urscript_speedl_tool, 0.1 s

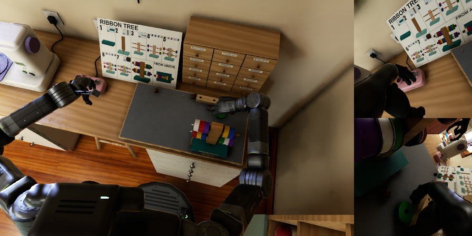R 209 988 447, 0 96 29, -100 0 1, 58, tips 15 10 125, 24 83 126, 7 84 125, -10 40 65, -21 40 59. L -370 873 474, 0 100 0, 3 0 -100, 58, tips 15 -10 124, 24 -83 125, 6 -83 126, -10 -40 66, -21 -39 59. Base. Camera 1059, 0 92 39, 100 0 0

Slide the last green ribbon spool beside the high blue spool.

speedl(in_tool([0.021, 0.003, 0.062, 0.00, 0.00, 0.00]), a=5) # right
rq_move(99) # right
set_thumb([0.000, 0.000, 0.000]) # right
set_index([0.000, 0.000, 0.000]) # right
set_middle([0.000, 0.000, 0.000]) # right
set_ring([0.000, 0.000, 0.000]) # right
set_little([0.000, 0.000, 0.000]) # right
speedl(in_tool([0.000, 0.000, 0.000, 0.00, 0.00, 0.00]), a=5) # left
rq_move(101) # left
set_thumb([0.000, 0.000, 0.000]) # left
set_index([0.000, 0.000, 0.000]) # left
set_middle([0.000, 0.000, 0.000]) # left
set_ring([0.000, 0.000, 0.000]) # left
set_little([0.000, 0.000, 0.000]) # left
set_base([0.000, 0.000, 0.00])
